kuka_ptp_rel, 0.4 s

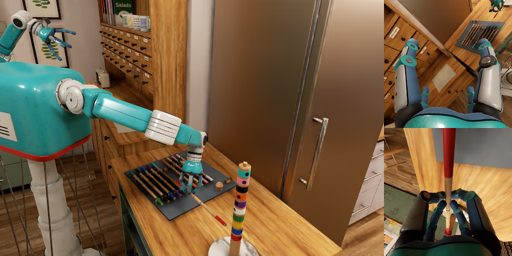R joints -12 84 -19 95 -101 84 -103, 176 -616 954, -41 -5 -91, 29 -95 -8, 13, tips 0 -13 122, 14 0 122, 0 14 123, -13 0 123. L joints 70 67 -12 128 -77 76 -56, 360 146 1455, 43 -72 -55, -80 -59 14, 126, tips 0 73 123, 73 0 123, 0 -73 123, -73 0 123. Torso joints 624. Base. Camera -629 -966 1628, 84 36 -41, 40 -91 2

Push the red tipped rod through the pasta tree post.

R: PTP_REL {A1 -1.58, A2 0.82, A3 0.64, A4 -1.84, A5 1.06, A6 -1.44, A7 -3.22}
R: GRIP(0.0)
R: SET_index({index_x 1.0, index_y 0.0, index_z 0.0})
R: SET_middle({middle_x -1.0, middle_y 0.0, middle_z 0.0})
R: SET_ring({ring_x 0.0, ring_y 0.0, ring_z 1.0})
